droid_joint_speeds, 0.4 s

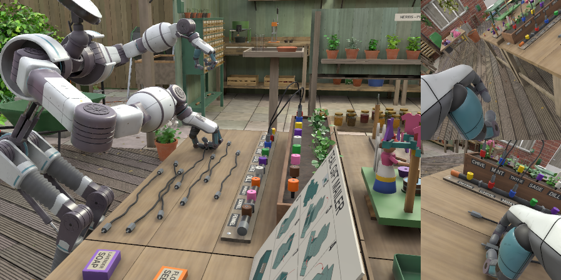R joints 106 39 -85 123 37 -78 92, 675 11 0, 0 22 -98, 100 -3 0, 3, tips 24 40 134, 27 72 136, 9 55 93. L joints 147 106 -90 113 95 -74 -3, 529 618 235, -1 0 -100, -98 19 1, 9, tips 24 -37 133, 26 -80 135, 9 -54 93. Torso joints 290. Base. Camera 1034 -1515 499, -21 94 -28, 98 22 -1

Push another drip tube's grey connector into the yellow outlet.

[0.00, 0.00, 0.00, 0.00, 0.00, 0.00, 0.00, 1.00, 0.000, 0.013, -0.003, 0.002, -0.008, -0.006, 0.000, 0.000, -0.014, 0.00, 0.00, 0.00, 0.00, 0.00, 0.00, 0.00, 0.92, 0.000, 0.000, 0.000, 0.000, 0.000, 0.000, 0.000, 0.000, 0.000, 0.000, 0.000, 0.000, 0.000]
